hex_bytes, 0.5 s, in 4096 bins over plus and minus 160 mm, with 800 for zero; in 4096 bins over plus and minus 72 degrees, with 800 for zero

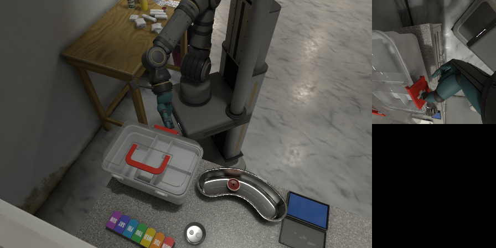R -55 611 428, 26 14 -95, 6 98 16, 30, tips 13 9 104, 13 65 105, 6 37 61. Camera 699, -1 80 59, 100 1 0

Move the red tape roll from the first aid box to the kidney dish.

828834841800800800A88800800800800800800800800800
